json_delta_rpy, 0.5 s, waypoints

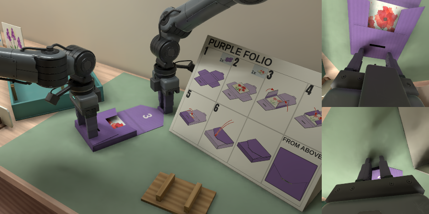R 379 -179 792, 2 -2 -100, -72 -70 0, 24. L 175 -5 816, 0 0 -100, -64 -77 0, 64. Base. Camera -506 -443 1393, 80 25 -54, 31 -95 0

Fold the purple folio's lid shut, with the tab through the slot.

{"right": {"position": {"x": -8.8, "y": 7.7, "z": 0.0}, "rotation": {"roll": -1.3, "pitch": 1.6, "yaw": -0.1}}, "left": {"position": {"x": -1.8, "y": 1.1, "z": -8.2}, "rotation": {"roll": 0.0, "pitch": -0.1, "yaw": -0.3}}, "base": {"forward": 0.2, "left": -0.1, "turn_left": 0.0}}
